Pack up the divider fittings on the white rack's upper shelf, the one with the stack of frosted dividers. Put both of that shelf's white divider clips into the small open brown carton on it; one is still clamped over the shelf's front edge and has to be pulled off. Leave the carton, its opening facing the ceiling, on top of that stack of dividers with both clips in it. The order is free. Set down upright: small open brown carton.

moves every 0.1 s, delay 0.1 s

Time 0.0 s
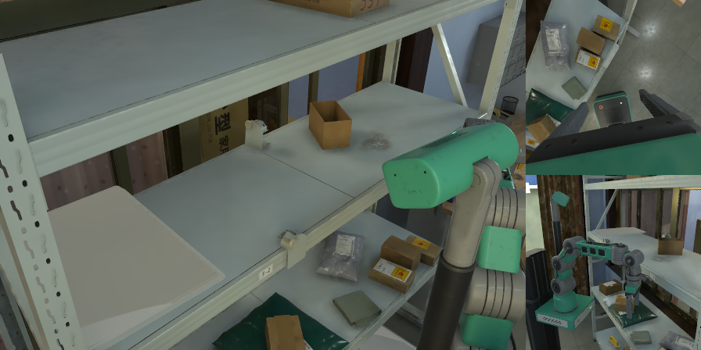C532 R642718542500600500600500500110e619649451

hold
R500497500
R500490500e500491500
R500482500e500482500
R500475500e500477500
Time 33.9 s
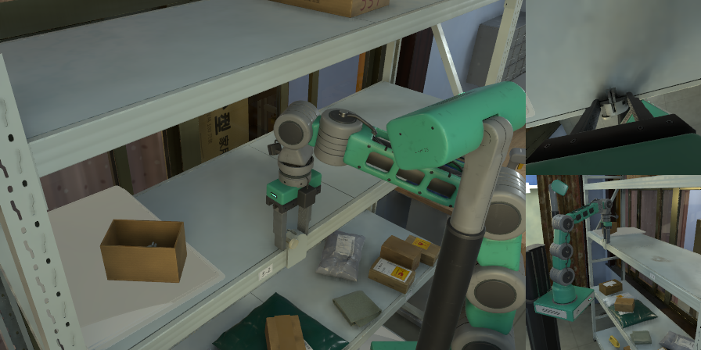C532 R515668453498600500577501564058e601622421

R516501510500512498500
R516501510500511498500
R517501510500509498500
R518501512501507499500
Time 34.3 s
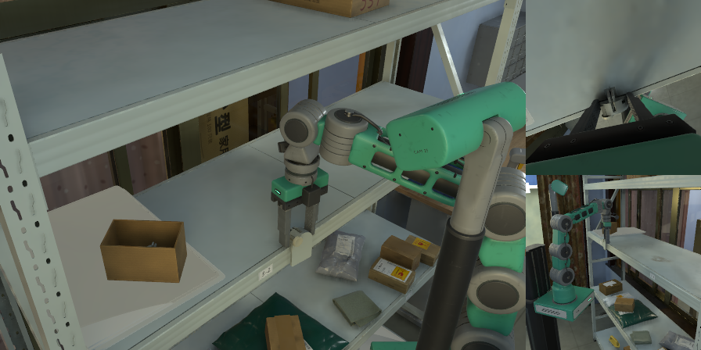C532 R519669455499600500583501556058e603622421

R515501511500505499500
R511501508500503499500
hold
hold
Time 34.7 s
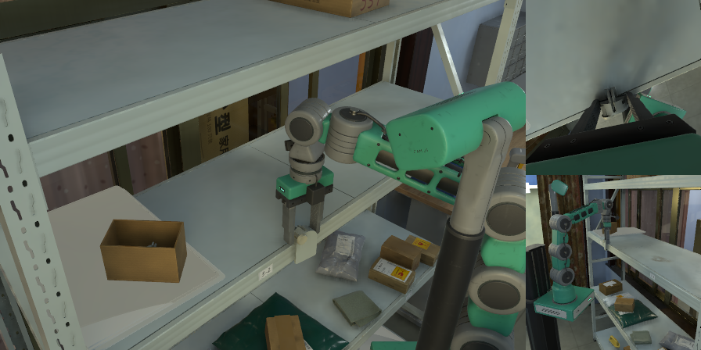C532 R520669455499600500584501555058e605621421

R509501506500499499500
R510501507500496499500
R511500507500494499500
R512500507500492499500
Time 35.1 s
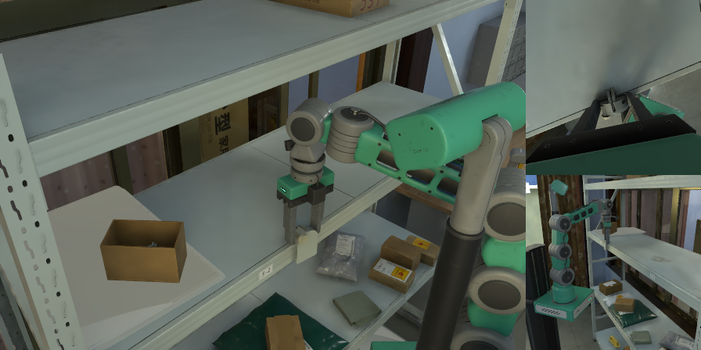C532 R521669456499600500581501558058e605621420

R511500507500491499500
R509500505500491499500
R507500504500488499500
R507500503500484500500
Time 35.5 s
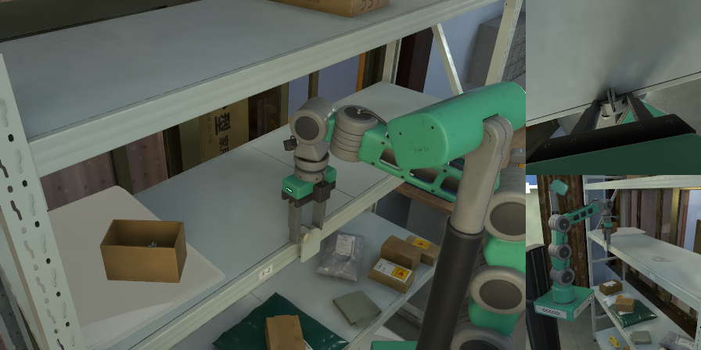C532 R523669457499600500572500569057e606621420

R506500502500481500500
R504500501501480500500
R503500501501480500500
R503500500502481502500
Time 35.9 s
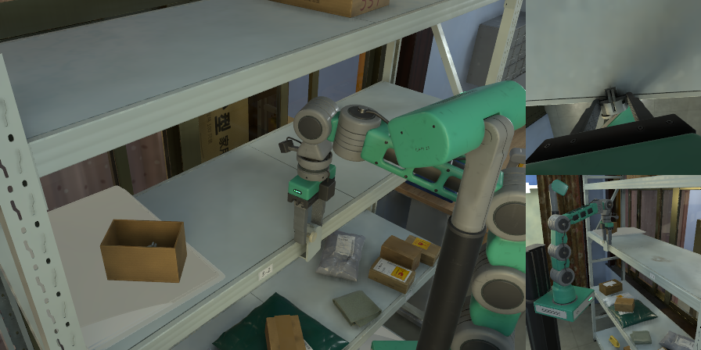C532 R524669458499600500553500585057e607621420

R504499501504487507500
R505499502507493513500
R506498503508498517500
R508498504508500518500
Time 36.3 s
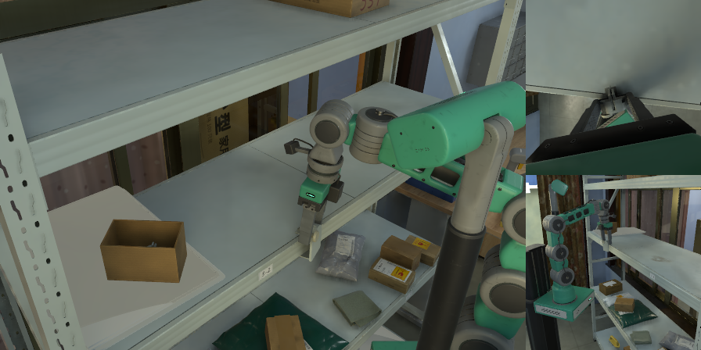C532 R524668458483598508543500590057e619622414

R510498505508502517500
R512498505508503516500
R514498506508504516500
R517498507508503515500
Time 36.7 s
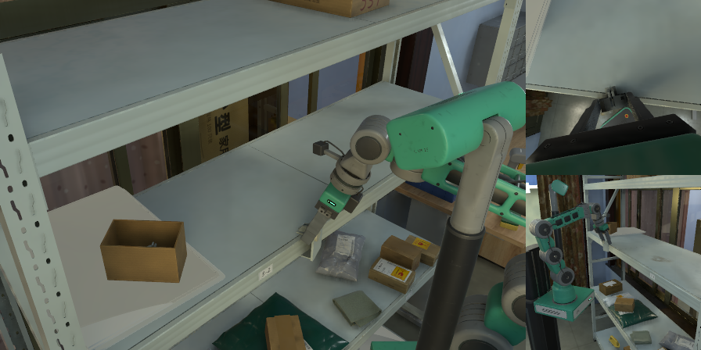C532 R526667458459589520544500590058e636626406

R517498506507503514500
R517498504506504512500
R518497501505504509500
R521497498503504505500
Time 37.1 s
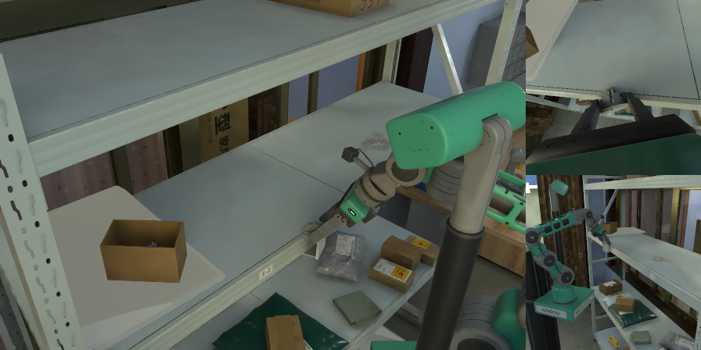C532 R530667459443577530546500589058e650634398

R524497494501504501500
R525496490500504499500
R518494489500502499490
R509492491500501499460
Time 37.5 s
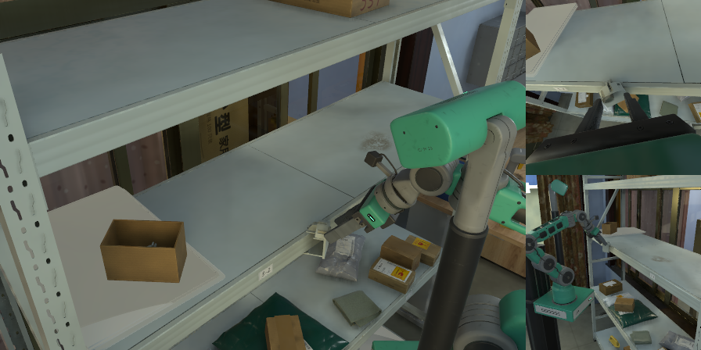C532 R538665455444576532549500587047e660639405

R505492494500501499460
R503496498500500499460
R500499501500500499463
hold
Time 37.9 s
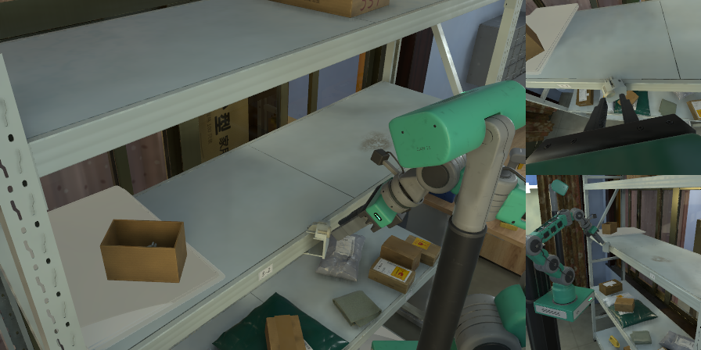C532 R539663454444577532549500587014e661639411

hold
hold
R500500500
R500499501500499500540
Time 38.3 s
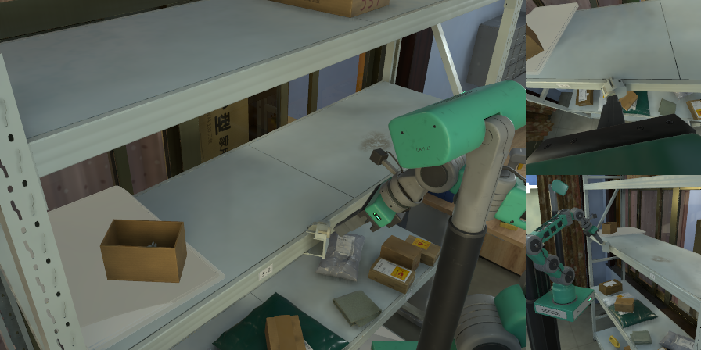C532 R539663454444577532549500587000e661639412

R500499502501497499540
R500498503501496498540
R500497504502495498540
R500497505502494498540e480499455
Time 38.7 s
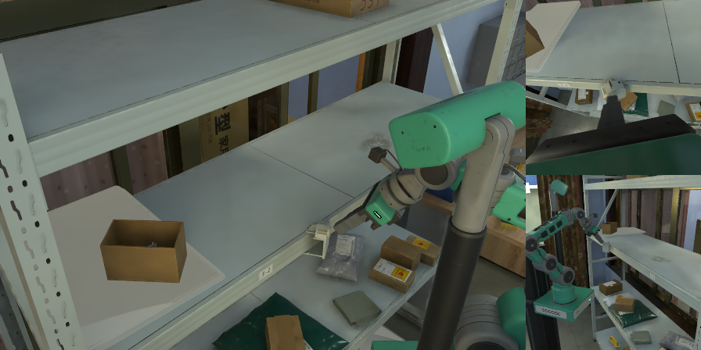C532 R539663455445577531545497589006e658639402

R500497504502494498540e473498454
R501498503501494498540e470496461
R500499502501495498540
R500499502500496499540
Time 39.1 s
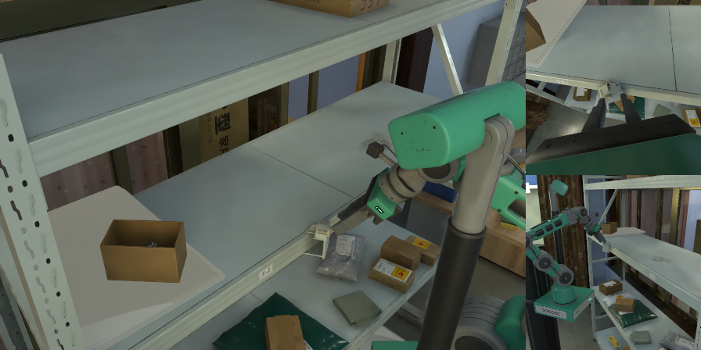C532 R539662457445578529538493592042e649638388

hold
hold
hold
R500500500500500500500
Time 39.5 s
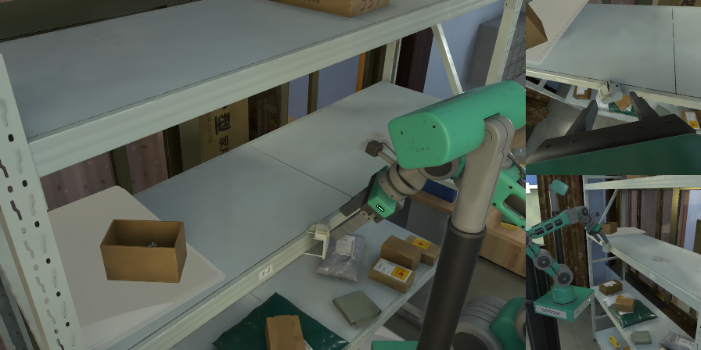C532 R539662458445579527536493593073e645637385

hold
hold
R496505495
R491509489
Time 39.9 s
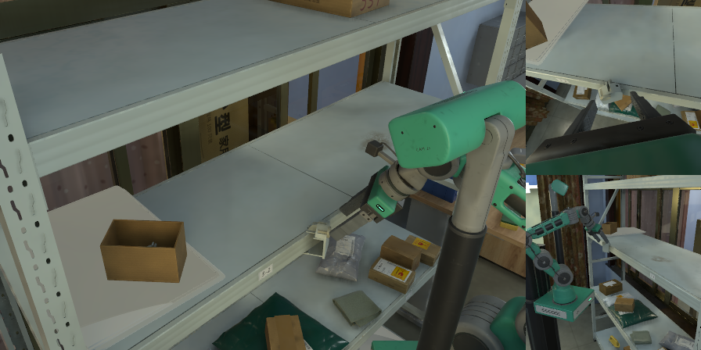C532 R538663456445579527536493593073e648637387

R490513484
R491513484
R493511486
R495506489
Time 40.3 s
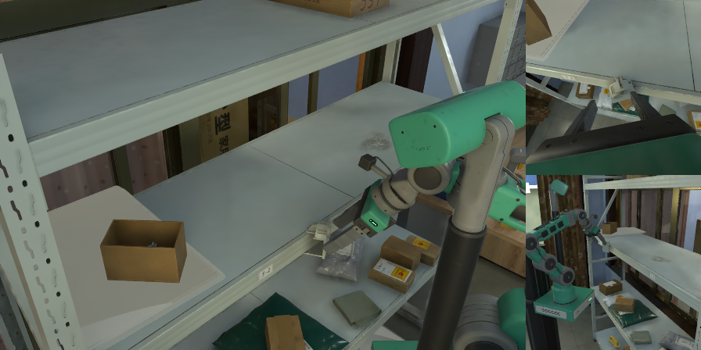C532 R535667450444579527536494593073e658638408

R497502492
R498501494
hold
R499500498
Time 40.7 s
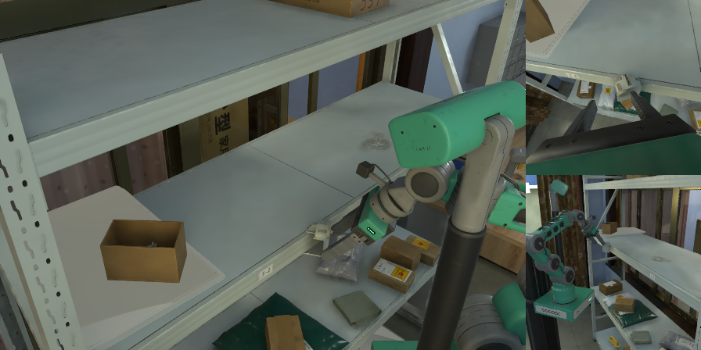C532 R534668448445579527536493593073e659637416

hold
hold
R501498505500498500500
R503497511500496500500
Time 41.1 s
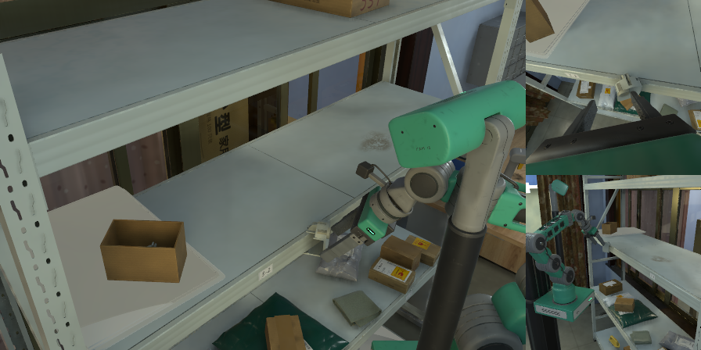C532 R534668449445579527536493593073e659637414

R506496515500495500500
R508497515500495500500
R507497515500495500500
R504498514499495500500
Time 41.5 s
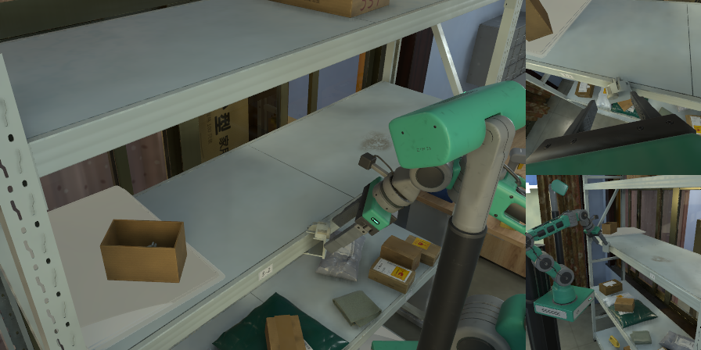C532 R537666455443579524530492595073e647637387

R496500511
R487501510499498500500
R479501507
R478502506
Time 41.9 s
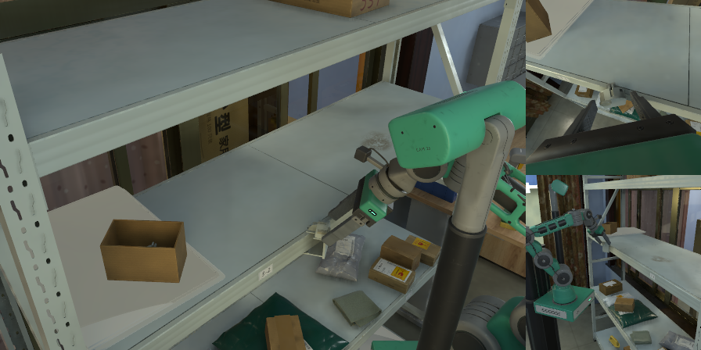C532 R531666459443579521527493596073e640633388

R482504504
R489504503
hold
hold
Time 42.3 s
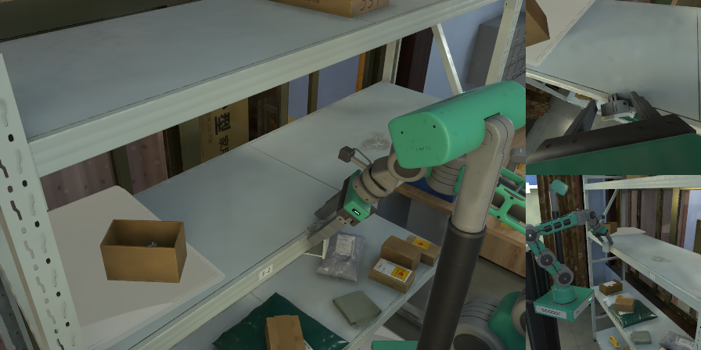C532 R527667460443579522527493596073e640631394

R500500500
R500500500500500501460
R500500500500500500460
R500500500500500500460
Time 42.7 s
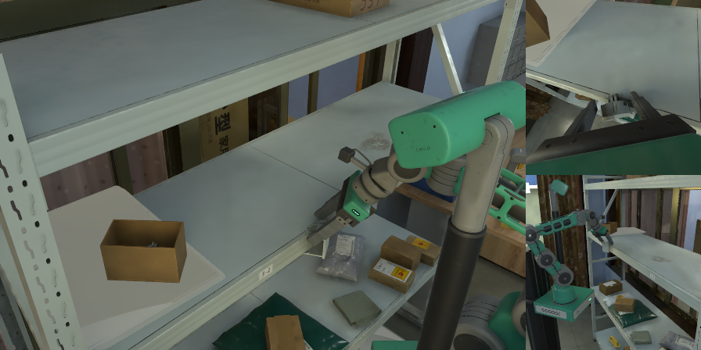C532 R527667460442579522527493596073e640631394

hold
R500500500500500500460
R500500500500500500460
R500500499500500500490
